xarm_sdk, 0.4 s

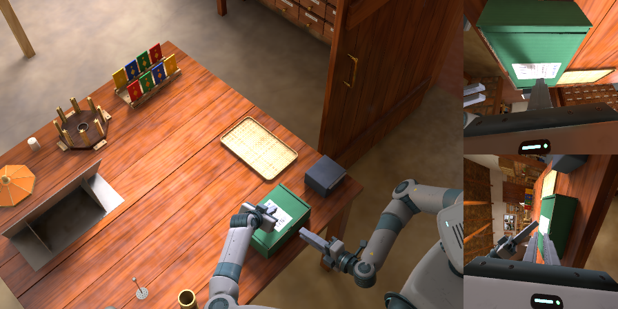R 514 26 127, 97 5 -24, -24 -1 -97, 14. L 661 32 116, 16 -69 -71, 98 22 0, 0. Base. Camera 14 688 1848, 45 -34 -83, -67 -74 -6
right.set_servo_cartesian([514.2, 26.3, 127.4, -104.0, 0.0, -86.8])
right.set_gripper_position(94)
left.set_servo_cartesian([660.6, 31.9, 116.2, 179.8, 44.9, 102.6])
left.set_gripper_position(0)
base.move(0.0, 0.0, 0.0)

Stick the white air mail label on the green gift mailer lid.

right.set_servo_cartesian([487.0, 24.7, 150.2, -108.2, -0.1, -87.3])
right.set_gripper_position(333)
left.set_servo_cartesian([627.2, 30.8, 103.0, 179.9, 44.9, 102.6])
base.move(-0.1, 0.0, 0.0)
